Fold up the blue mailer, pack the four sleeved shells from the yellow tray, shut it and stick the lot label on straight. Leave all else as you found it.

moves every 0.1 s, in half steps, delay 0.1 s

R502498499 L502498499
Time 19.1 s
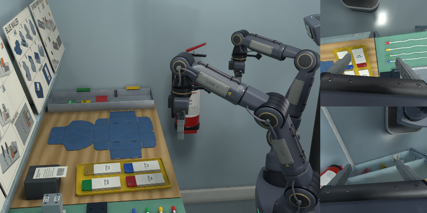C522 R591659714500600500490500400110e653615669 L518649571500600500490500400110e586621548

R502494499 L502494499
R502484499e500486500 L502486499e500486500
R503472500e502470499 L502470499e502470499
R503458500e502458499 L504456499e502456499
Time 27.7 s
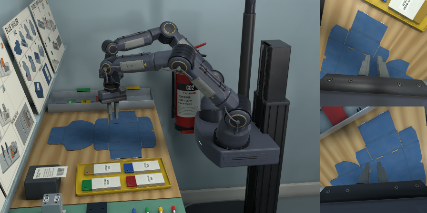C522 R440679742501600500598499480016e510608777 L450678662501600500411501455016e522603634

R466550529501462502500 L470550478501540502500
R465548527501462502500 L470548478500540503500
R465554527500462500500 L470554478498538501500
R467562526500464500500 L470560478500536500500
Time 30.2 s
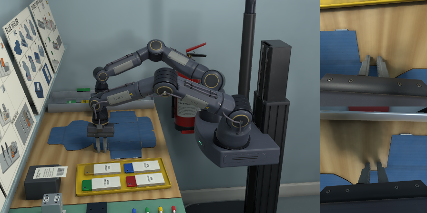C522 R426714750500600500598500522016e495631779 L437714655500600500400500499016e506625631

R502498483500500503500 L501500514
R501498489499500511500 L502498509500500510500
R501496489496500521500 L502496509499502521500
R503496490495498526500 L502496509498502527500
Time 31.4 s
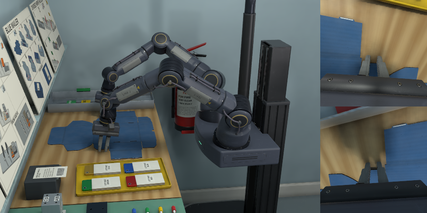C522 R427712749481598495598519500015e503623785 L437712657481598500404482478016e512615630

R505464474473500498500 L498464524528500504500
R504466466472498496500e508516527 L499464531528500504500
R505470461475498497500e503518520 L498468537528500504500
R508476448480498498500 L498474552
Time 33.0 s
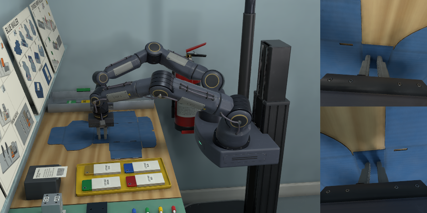C522 R430711720503597475599500511016e493633775 L434711685497597525401500488016e503630638

R499458516 L503458485
R499442534 L506442465
R497446548 L509446450
R495462562 L510462434
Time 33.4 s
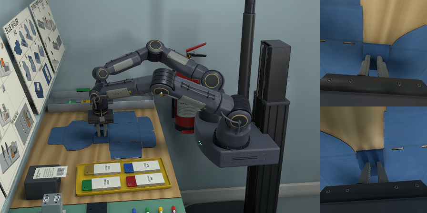C522 R430705724503597474599500511016e495630776 L434705682497597525401500489016e505626636

R500478571e516500533 L516478429
R533492575508500501500e533480545 L548494435494500499500
R572504570514498502500e553456552 L585502447486500498500
R598508558518496504500e564442547 L610508463482502499500
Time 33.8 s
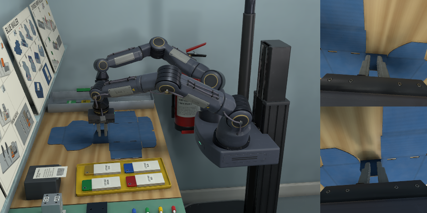C522 R431700738503597476599500511016e500627784 L438700669497597524401500488016e510620626

R605514550517496502500e565446538 L615514472482506499500
R607518543517494502500 L615518482483508498500
R611520538516492501500 L616518486485508497500
R611518535516490501500 L617520490486508498500e545460496
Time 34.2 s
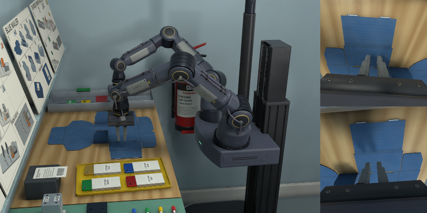C522 R451703749501599488599501514016e514615792 L461703663498599512400499492016e522606622

R607518533514490502500 L611520490486510498500
R588520525511492501500 L591520493489508499500
R566524517508494501500 L568524496490506497500
R535532506 L538532501
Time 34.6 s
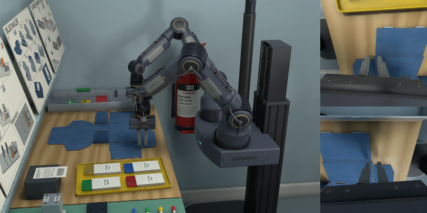C522 R474708756500600498598501521016e527604794 L485708661499600502400499498016e531598623

R516536501 L517536502
R505524496502500499500 L504524502500500500500
hold
hold
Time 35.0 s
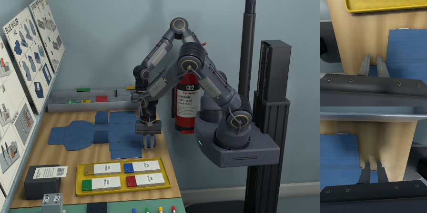C522 R477714756500600500598500522016e525606794 L488714661500600500400500499016e529599624

hold
hold
hold
R500498500 L500498500
R498498501 L498498501
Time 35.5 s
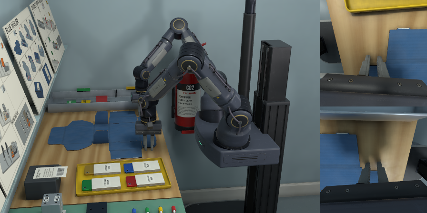C522 R477714756500600500598500522016e525606794 L488713661500600500400500499016e529599624

hold
R502500499
L502500499
hold
R502498496 L503500500
R504498492 L505500506
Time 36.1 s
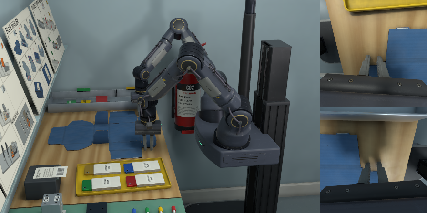C522 R477714756500600500598500522016e525606794 L487714661500600500400500499016e529599624

R506498488 L506500511
R505500486 L503500513
R503498488499500506500 L500498510499500506500
R501498489498498517500e515490503 L499498508498500517500
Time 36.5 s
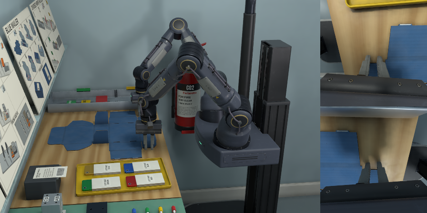C522 R477714755500600501598500522015e524606793 L488714663500600500400500499016e528599625

R503496490494498525500e527482502 L502496509500500526500
R501496492494498528500e529478498 L500496510499502528500
R503496490494506522500 L500496510502496522500
R503498490493516511500 L502498509504484512500
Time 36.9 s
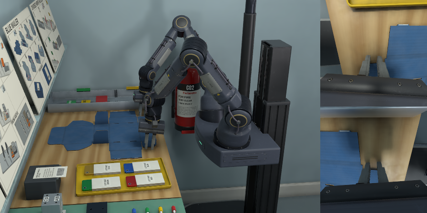C522 R477713755486599500597514522016e529602793 L488713663486599497401486498016e532595630

R504500489491524502500 L503500508508476504500
R505500491492526499500 L503500508510472503500
R505496491487522500500 L502494509512478503500
R504486489480512498500 L500486513518488504500
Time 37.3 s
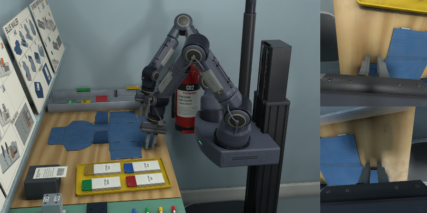C522 R478713755481598499598519505015e531600791 L488713663482598497404481481016e535593632

R502476483475504497500 L498476517525498503500
R503468478473500498500 L497468522529500505500
R504466472473500498500 L496464528529500505500
R504466466472500499500 L496466534529500505500
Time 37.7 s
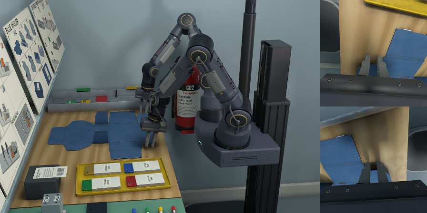C522 R478709754483598487598517499015e536600795 L488709664480598508405483476016e538592625

R506472455476500498500 L496472544522500503500
R507478447 L496478554
R509482443496496495500 L496480556505504496500
R508488445503490490500 L496490554503510490500
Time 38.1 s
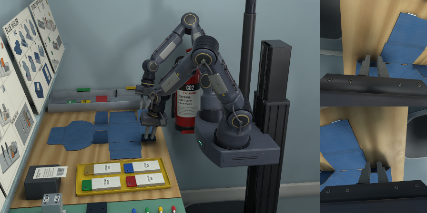C522 R479703746484595473599516497015e539600797 L487703672478595522405484474016e541592621

R508498445502486486500 L493500553502514486500
R505508445502486486500 L495508555502514486500
R506520449502486486500 L495518552502514486500
R507530454502486486500 L494530545502512486500
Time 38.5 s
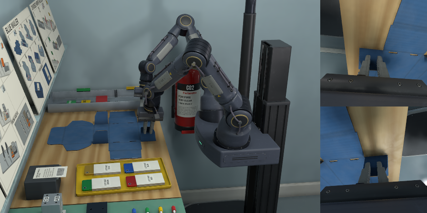C522 R480703735494596473600507505016e531602794 L486703683488596524402493481016e533596624

R506536462501490489500 L497536535503510490500
R505538474 L500538526
R503532485e472524496 L501532514
R504520492e483516501 L501522507
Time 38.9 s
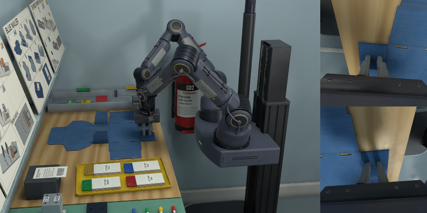C522 R481710727504597475599500512015e520608792 L485710691497597526401500488016e524603628

R503498500e500504503 L502498499
R502470509e521488507 L503472490
R498448524 L503450475
R496440541 L507440457
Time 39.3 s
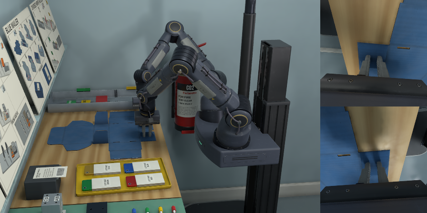C522 R481708728503597475599500512016e522608793 L485708690497597526401500488016e526601626

R494454558 L509452440
R494470568 L510470431
R494484558 L507486441499500498500
R498494530 L505494468
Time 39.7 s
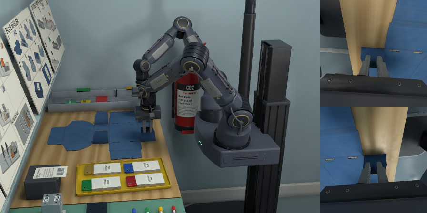C522 R479700738503597474599500512016e530604796 L486700680496596526401500488016e533598619

L503498490
hold
hold
hold
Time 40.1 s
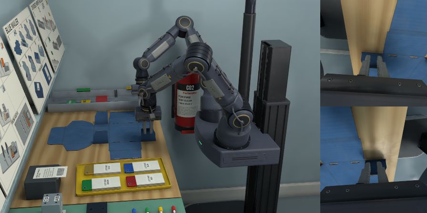C522 R479700742503597474599500512016e532604797 L487699676497597526401500488016e535597617

hold
R516498505506500501484 L476474496497500500540
R530498512511500501500 L451452492494500499540
R541500517515500503500 L432444507493500501540
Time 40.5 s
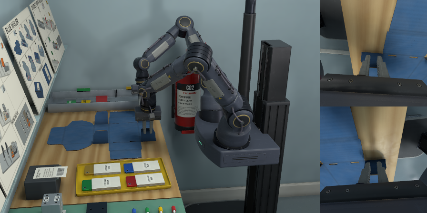C522 R480700742503597476599500512016e533603797 L485698676497597525401500488016e535597617

R542500515517502502500 L428454528493500501540
R539502508517502502500 L431474554496500501540
R536502500517500502500 L437494569498500501534
R528506491514500502500 L446516577500500500500
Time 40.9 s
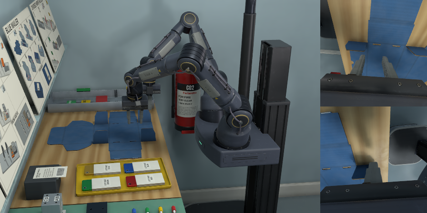C522 R488700745501599487599500511000e538597793 L471689681498598521401500488049e528600624

R521506481511500501500 L455534576
R516508475510500500500 L468558566
R515508473510500500500 L480574553
R510506474508500501500 L489574539
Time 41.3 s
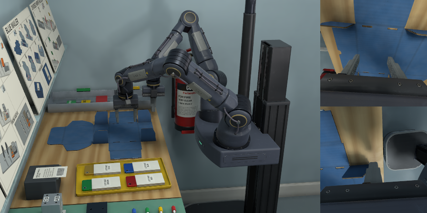C522 R492702742500600496599500511000e536596789 L461696696498598520401501489068e516609636

R507504479 L495562529
R501504484503500500500 L497546515
R495506486 L501538504
R493506491 L502526499
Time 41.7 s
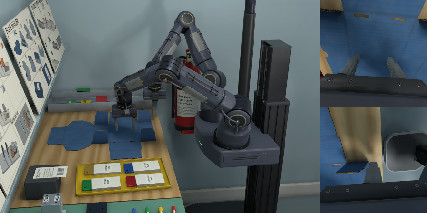C522 R493703738500600500599500511000e532597787 L459709703498598520401500488068e510616642

R492504496 L504520499
R493502498 L503514500
R492502499 L503518500
R492500499 L503522500
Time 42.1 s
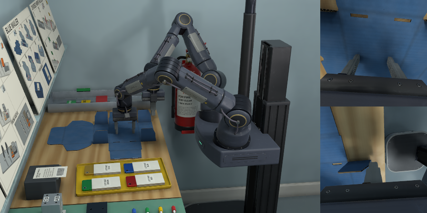C522 R491704737500600500599500511000e528598787 L459712703497598521401500488068e509617642

R490496497 L503524500
R485488497
R478480497e498504504
R469474496
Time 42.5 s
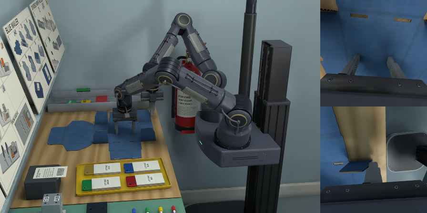C522 R490703737501600500599499511000e528599787 L459712703497598521401500488068e509618642

R465474494
R462476494 L504524499
R457480493
R455486494
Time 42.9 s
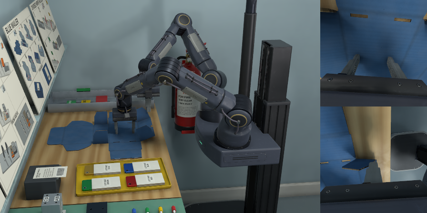C522 R484697736501600501599499511000e526599787 L458712703497598521401500488068e509618642

R452490494
R452498494
R452504494
R469508496
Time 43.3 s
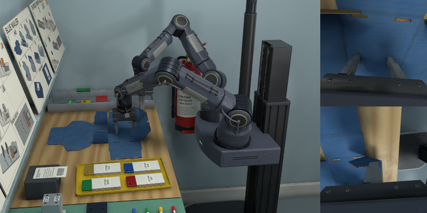C522 R475694735500600501599500511000e522602786 L458712703497598521401500488068e509618642

hold
hold
R500510500
R497510500
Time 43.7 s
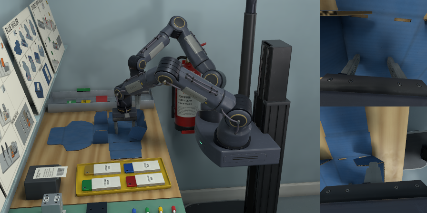C522 R473694734500600500599500511000e521602785 L458712703497598521401500488068e509618642

R483514498
R469518496
R465524497
R472528496
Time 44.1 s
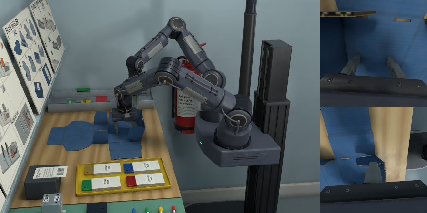C522 R469695734499600500599501511000e519604785 L458712703497598521401500488068e509618642

R487524500
R503518500
R531502504
R556488507e537478512
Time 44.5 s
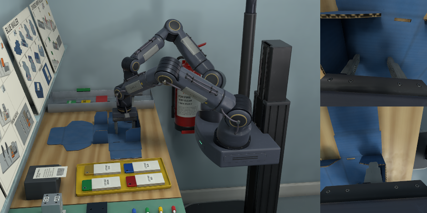C522 R465696733499600500599501511000e516606784 L458712703497598521401500488068e509618642

R576486510e552470515
R572490515
R528486539
R473484559500500500500
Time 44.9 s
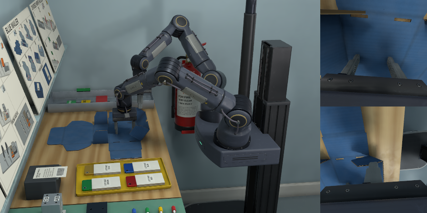C522 R477694735500600500599500511000e525600786 L458712703497598521401500488068e509618642

R427492549500500503500
R408504521499500506500
R396510500500500510500
R396512490500500510500
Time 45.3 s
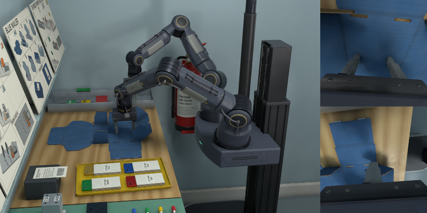C522 R463692744497600500599503511000e520605788 L458712703497598521401500488068e509618642

R393514487499500511500e435550485
R395514488499500511500e437552481
R393514487500500513500e439552474
R395514485500500513500e441552467
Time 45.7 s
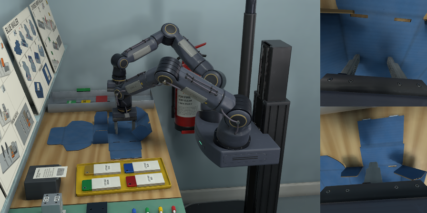C522 R444695742491600499599509511000e510613785 L458712703497598521401500488068e509618642

R393514487500500513500
R395514485499500511500
R401512480499500511500
R419514474500500510500
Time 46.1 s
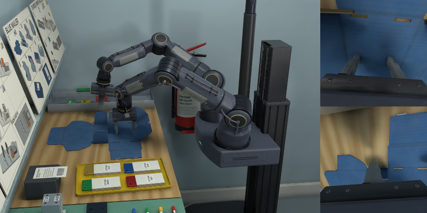C522 R422698740484599498598516511000e498624778 L458712703497598521401500488068e509618642

R454512460
R490510447501500504500
R513508452
R521506466
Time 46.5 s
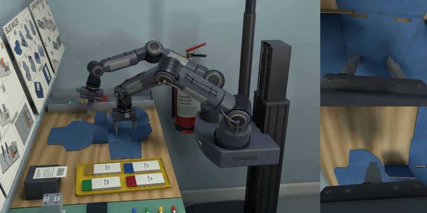C522 R411701732480598498597520511000e492631768 L458712703497598521401500488068e509618642

R515504483
hold
hold
hold
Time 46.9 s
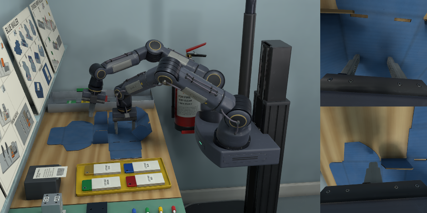C522 R414702728479598498597521511000e492629768 L458712703497598521401500488068e509618642

R508504501498498501500
R515510503
R518508504
R517502502e504500515
R518492501e505494514
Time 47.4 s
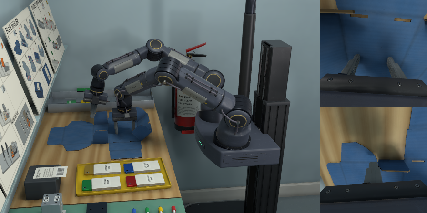C522 R416704728479598497597521512000e493628770 L458712703497598521401500488068e509618642

R524486502
R531480504
R535480503500500500500
R541480504500500503500
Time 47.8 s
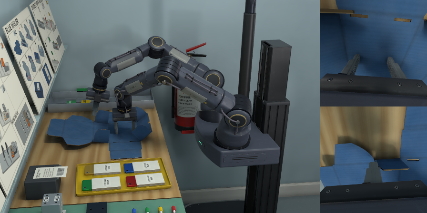C522 R419700729477597497597523512000e496625773 L458712703497598521401500488068e509617642

R544482504499500506500
R544486504499500508500
R546492504499500508500
R546498504499500508500
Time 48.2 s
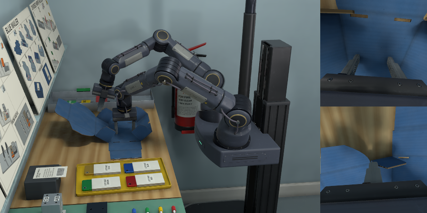C522 R427695729470595496594531512000e504615778 L458712703497598521401500488068e509617642

R548502506499500511500
R548508506499500511500
R551514506499500511500
R548520506499500508500
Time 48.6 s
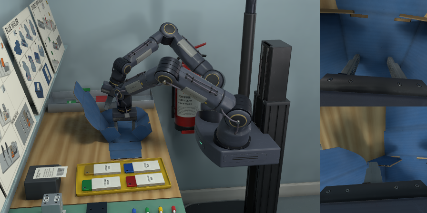C522 R434693730461592495591539511000e511609781 L458712703497598521401500488068e509618642

R542526505499500506500
R528526504
R514524502500500500500
R504520502
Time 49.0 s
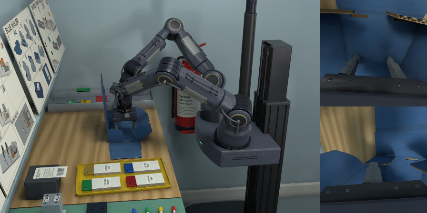C522 R442695731456590495589544511000e516604782 L458712703497598521401500488068e509618642

hold
hold
hold
L504498499
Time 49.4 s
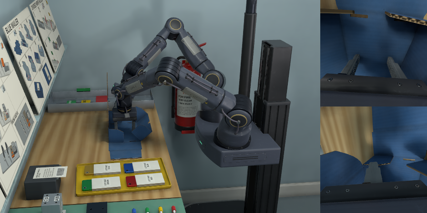C522 R444696731456590495589545511000e517604782 L458712703497598521401500488068e509618642

R498514501 L504472499
Re491512505 L505446496497500500500
L508430491493500501500
L517422479484500499500
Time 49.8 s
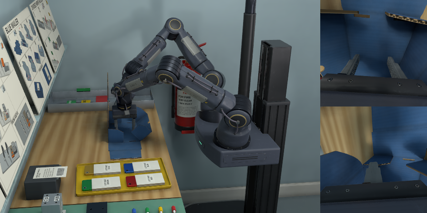C522 R443696731456590494589544511000e517604783 L459706702498598519401500488068e512613642

L525416468476500498500
L537424453475500497500
L550440441478498497500
L561468432486498498500
